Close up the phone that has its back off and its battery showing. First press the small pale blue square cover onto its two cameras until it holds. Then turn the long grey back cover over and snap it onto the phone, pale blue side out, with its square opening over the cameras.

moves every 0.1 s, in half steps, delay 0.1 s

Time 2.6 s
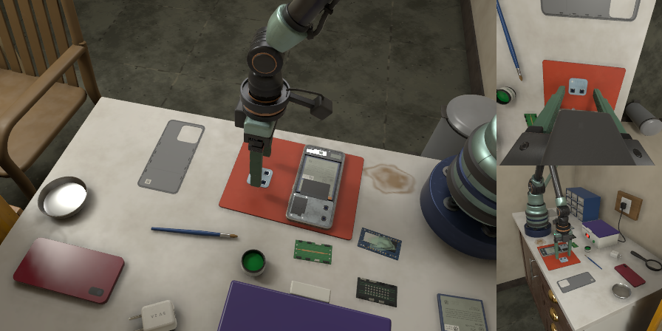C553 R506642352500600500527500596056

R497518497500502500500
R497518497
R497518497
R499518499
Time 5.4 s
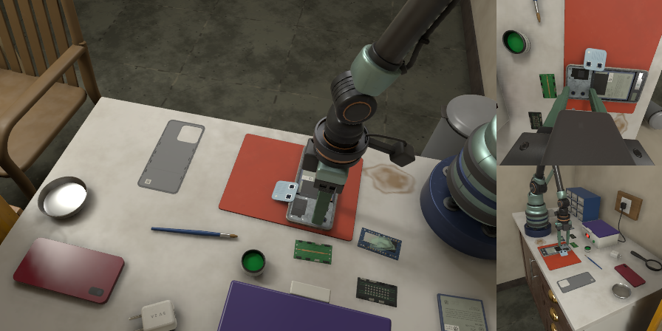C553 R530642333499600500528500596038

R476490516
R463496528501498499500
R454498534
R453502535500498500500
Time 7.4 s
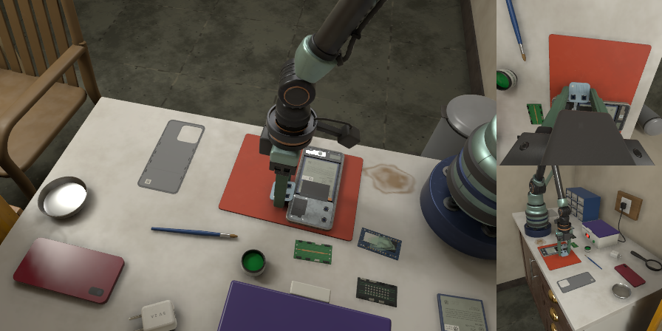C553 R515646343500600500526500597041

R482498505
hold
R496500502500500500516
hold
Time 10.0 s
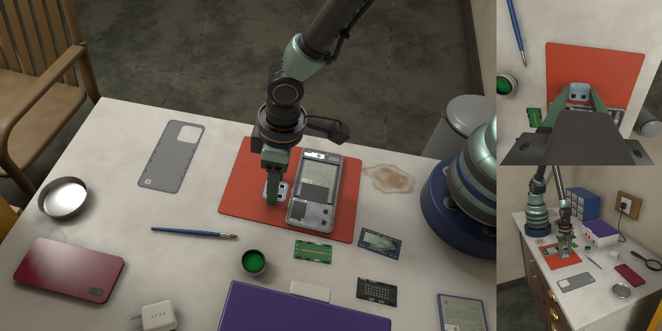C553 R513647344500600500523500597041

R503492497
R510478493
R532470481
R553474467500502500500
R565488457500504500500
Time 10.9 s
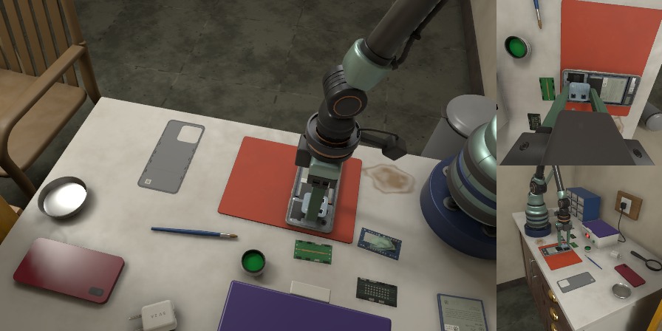C553 R529642333499600500526500597041

hold
hold
R500500500500502500500
hold
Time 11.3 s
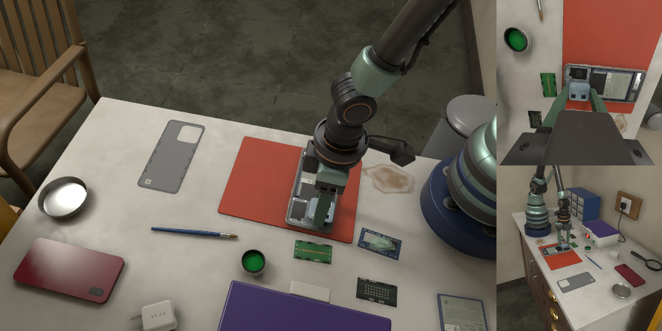C553 R530643332500600500526500597041

hold
R497506497500498500500
R496512493500496500500
R496512493
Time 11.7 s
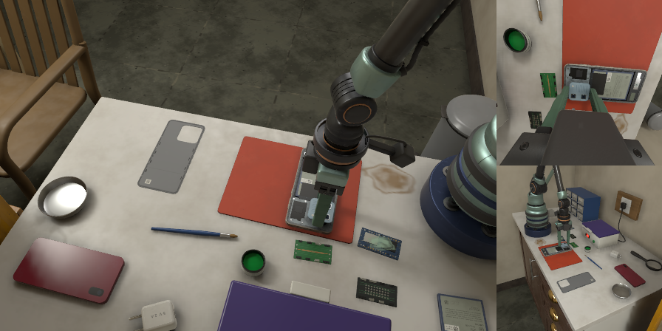C553 R530643332500600500526500597041

R497508497
hold
R499502501500500500508
hold
hold
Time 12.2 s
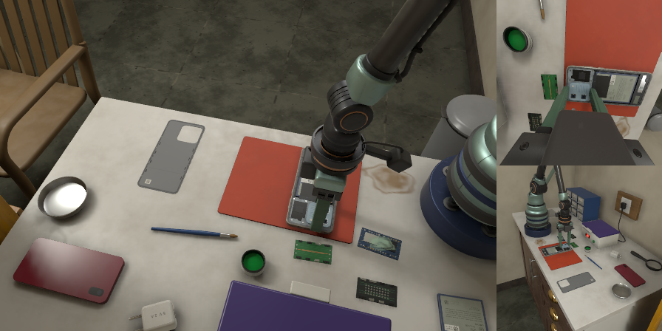C553 R530645331500600500525500597041

hold
hold
R500496500
R500490500
R500490500
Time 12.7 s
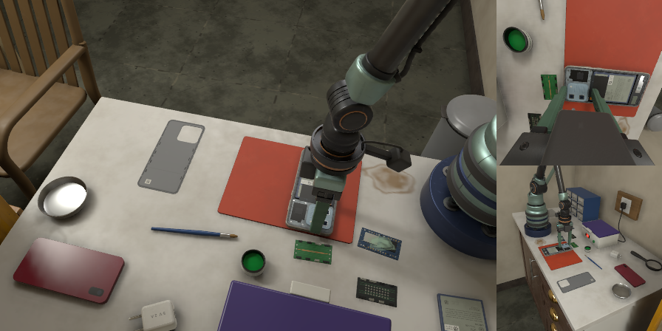C553 R530644331500600500525500597049

hold
R500498500
R500498500500500500466
hold
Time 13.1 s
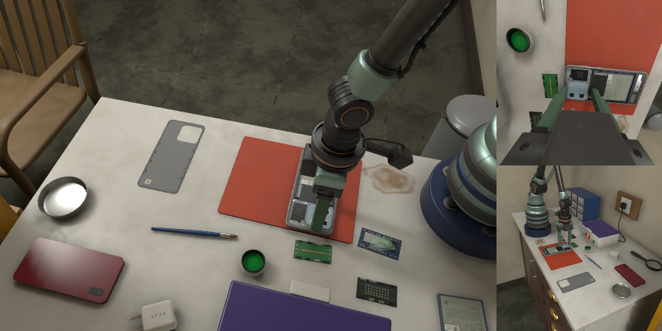C553 R530643331500600500525500597049

hold
hold
R500502500
R500506500
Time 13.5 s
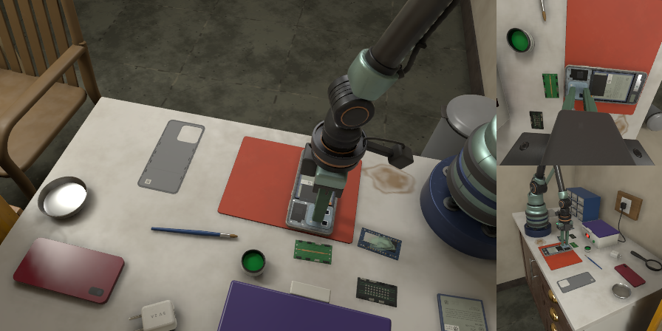C553 R530643331500600500525500597015

R500508500
R500510500
R500510500
R500512500
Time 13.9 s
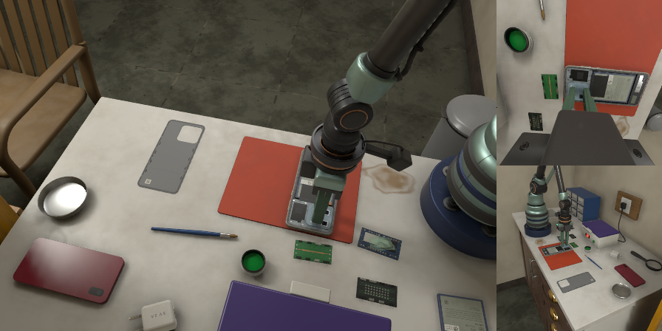C553 R530644331500600500525500597015

R500512500
R500514500
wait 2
R497500503500502500500
R490486507500508500500
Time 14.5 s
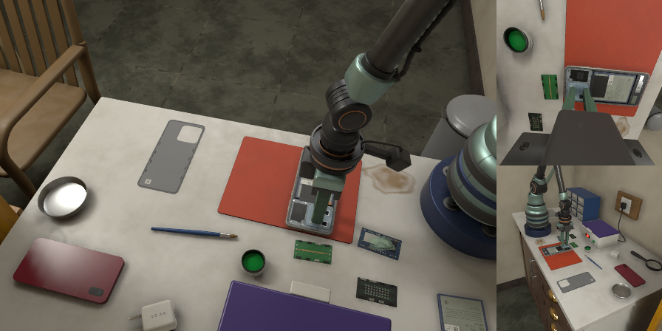C553 R530644331500600500525500597015

R464476521500526503500
R437476537500546503500
R418484549500560500500
R408494554500566500500
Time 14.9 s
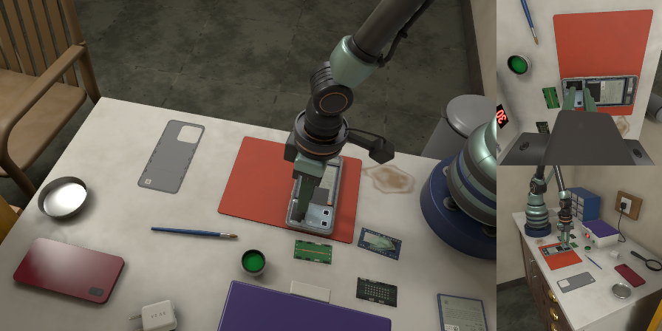C553 R522640336500600500543500590015

R406498557500568500500
R406500557500568500500
R406500557500568500500
R406498557500568503500
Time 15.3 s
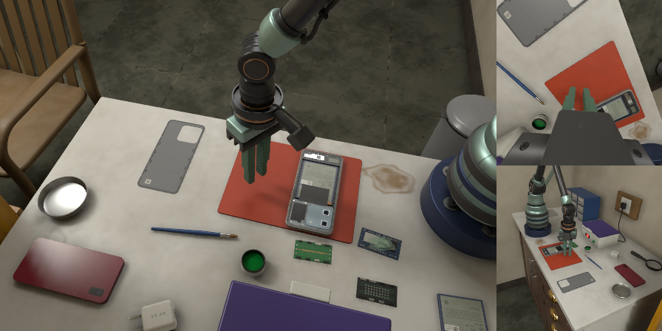C553 R501640348501600500582499558015

R407498555500568503500
R407500555500568503500
R411506551501564501500
R421512546500556500500
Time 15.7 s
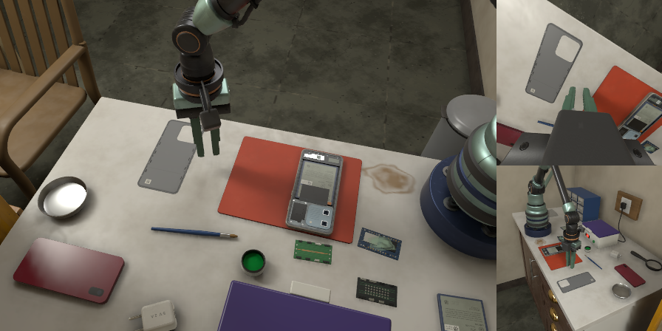C553 R481640360500600500600500509015

R444518533501540501500
R468520517500524503500
R486512506
hold
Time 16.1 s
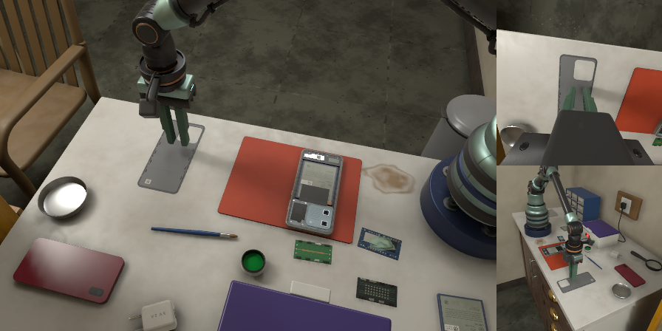C553 R469643367501600500597499478015

R497500500
hold
R500500500500500500500
hold
R497506497
R494512497
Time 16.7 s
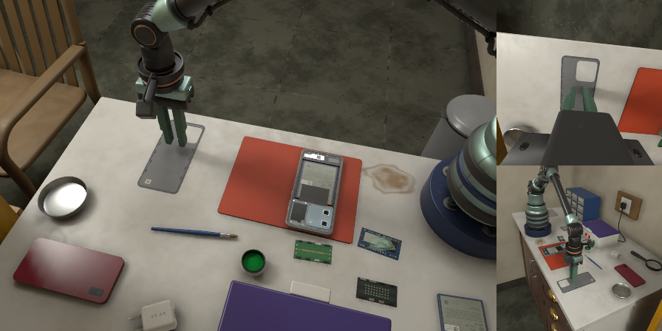C553 R468644368500600500597500477015

R494516497
R499516499
R500512500
R500508503
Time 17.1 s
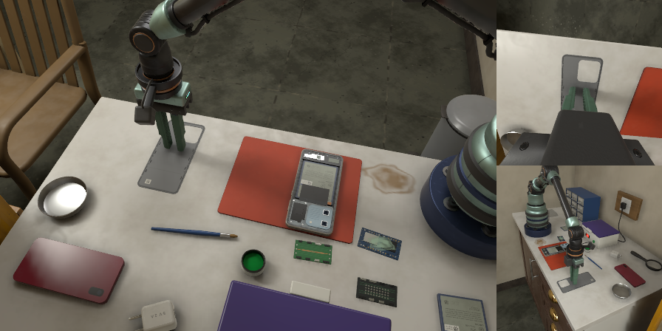C553 R467647367500600500597500477015

R502506510
R505506521
R511506538
R516506553
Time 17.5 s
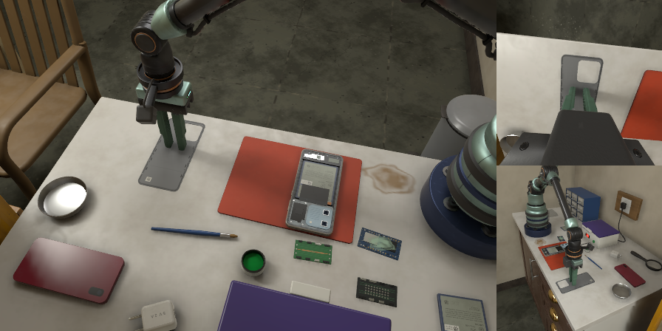C553 R467647369500600500597500477015

R517506557
R516506556
R513506545
R508504532
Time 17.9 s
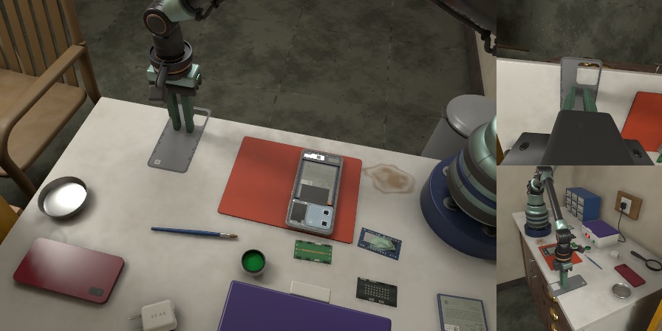C553 R470647381500600500597500477015

R505492521
R505482518
R510482539
R516490562500502500540
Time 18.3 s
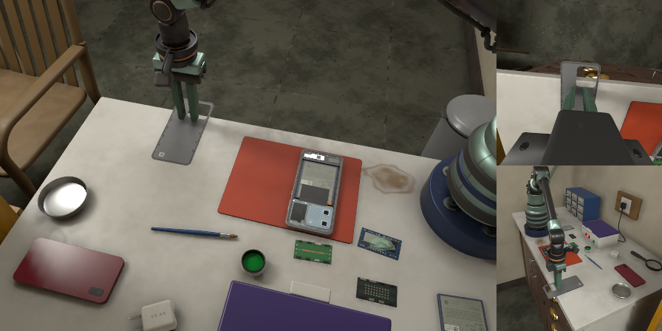C553 R472645386500600500597500477015

R518502572500500500540
R516510567500500500540
R511520544500500500540
R503526517501500501526
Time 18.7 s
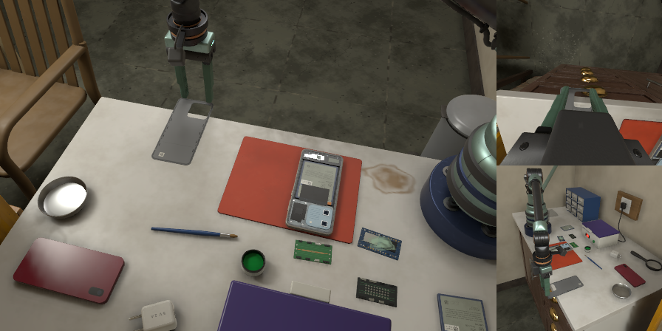C553 R475645400500600500597500476055

R500518503
R500506500500500500500
hold
hold
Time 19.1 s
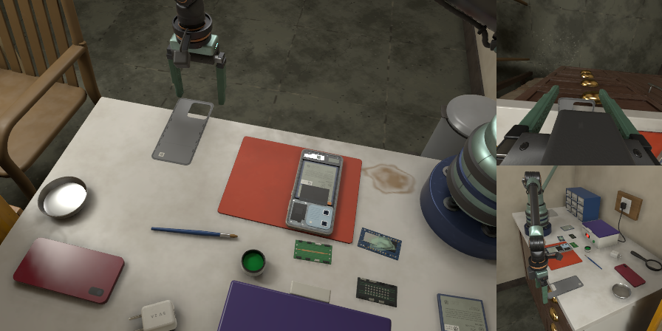C553 R476649403500600500597500476080

R495500490500498500500
R491498480500496500500
R488498475
R492500473
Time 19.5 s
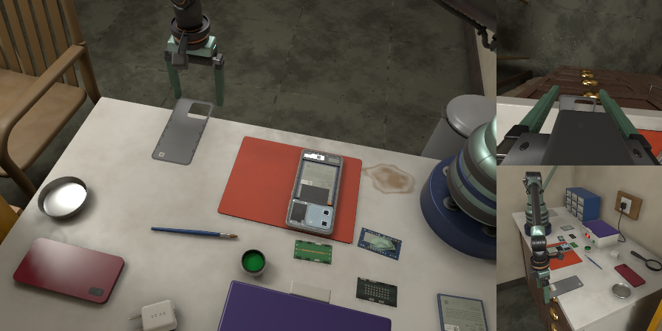C553 R475649401500600500598500478080

R495500479
R497500486
R498500490
R498500496500500500493
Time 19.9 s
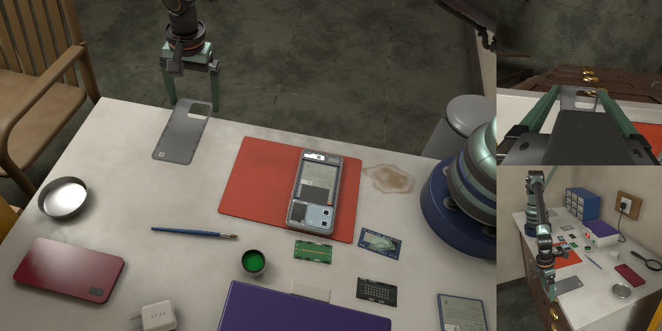C553 R473649396500600500598500478080

hold
hold
hold
R500498500
R501488499
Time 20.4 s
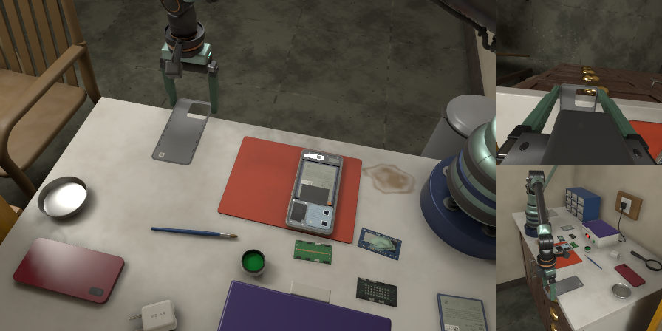C553 R473649396500600500598500478076

R504474496500496500500
R516460483500480500500
R531456466500464500500
R545468455500452500500
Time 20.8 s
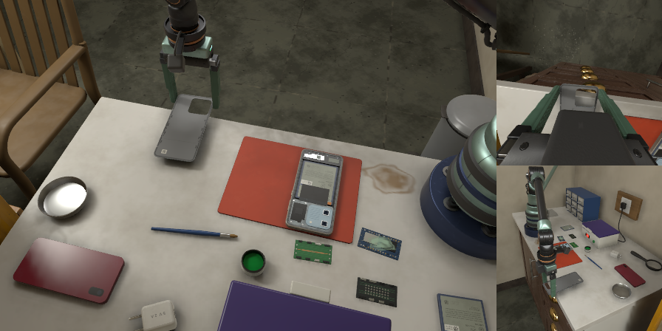C553 R475644394500600500599500484076

R553488446500444500500
R555498442499440499500
R555500442500440497500
R556500443499440499500
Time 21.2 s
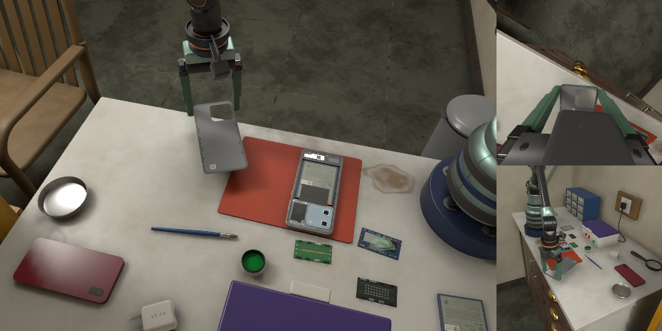C553 R486639383499600500597501525076

R556502440500438500500
R555502442500438500500
R556500443500438497500
R556500443500440497500
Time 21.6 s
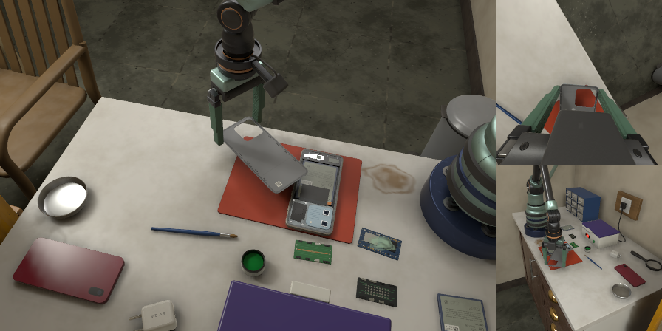C553 R498639370499600500575501566076

R555504442500440497500
R552510445499442499500
R545518452500450500500
R531522466500464500500
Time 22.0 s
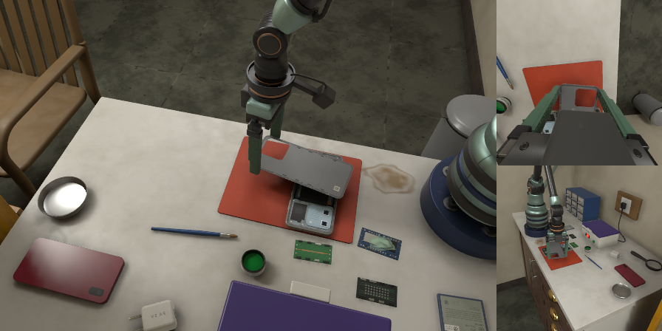C553 R510640357500600500538500592076

R518520481499480499500
R510512493500492497500
hold
R500500500500500500500
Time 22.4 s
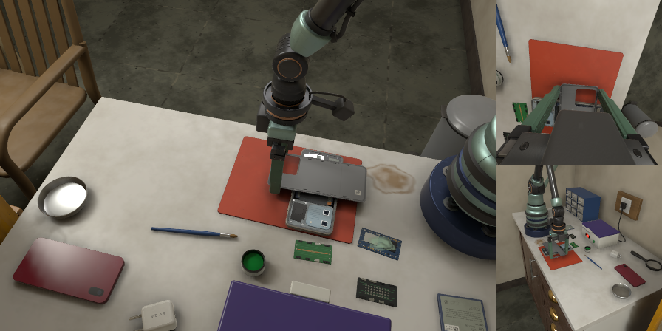C553 R515644353500600500520500598076

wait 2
R500504500
R500510500
R500510500
R500506500
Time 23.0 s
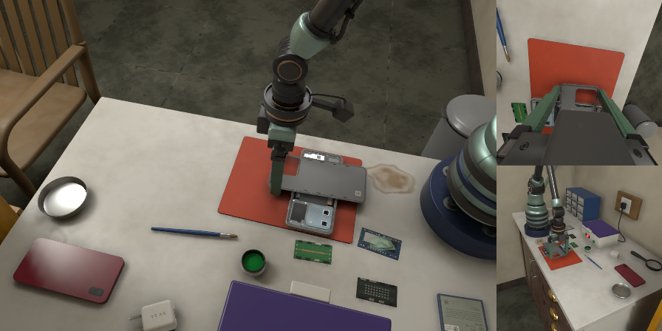C553 R515645352500600500520500598076

hold
R500502500500500500504
hold
hold
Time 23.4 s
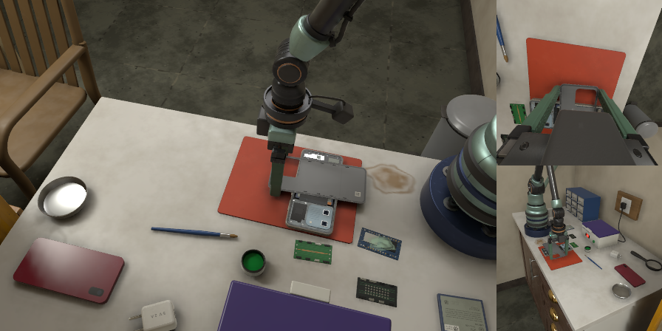C553 R515646352500600500520500598076

hold
hold
R500500500498500490500
R500498500497500480500
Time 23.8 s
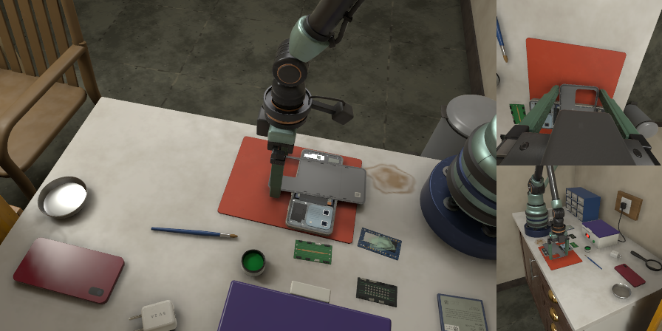C553 R515646352501600500520500598080

R499498499493500466500
R497498500490500455500
R499498501488500448500
R499498501488500445500
